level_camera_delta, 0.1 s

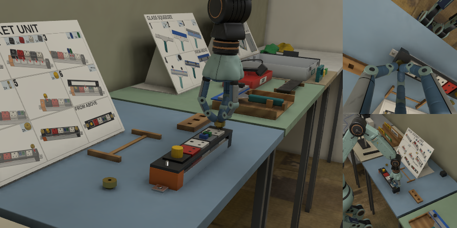R 129 275 1005, 0 100 0, -43 0 -90, 6, tips 0 -13 145, 6 3 142, -9 9 145. Base. Camera 1145, 2 26 96, 100 -6 0

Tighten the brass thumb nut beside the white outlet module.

R501503499500556500494t500505498i498498498m507492496 B500500500
